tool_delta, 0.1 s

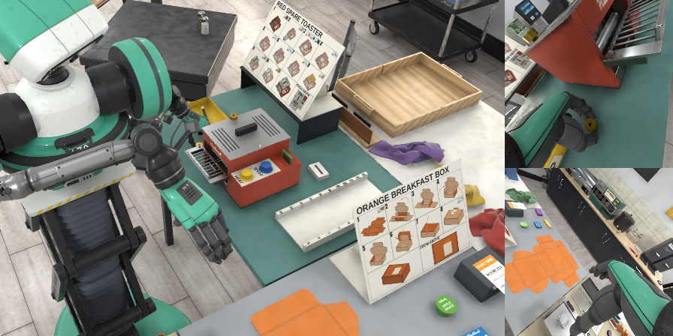R -61 800 669, 0 100 0, 82 0 -57, 96, tips 15 -12 123, 21 106 124, 4 106 125, -13 107 122, -28 104 102. L -139 1305 1523, 0 100 0, -99 0 13, 23, tips 15 -27 125, 24 -66 126, 7 -66 126, -10 -40 66, -21 -39 59. Base. Camera 1320, 3 68 73, 100 -4 0

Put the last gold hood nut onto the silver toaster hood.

R500500500 L500500500500500500484t500499500i500506500m500501500r500500500l500500499 B500500500
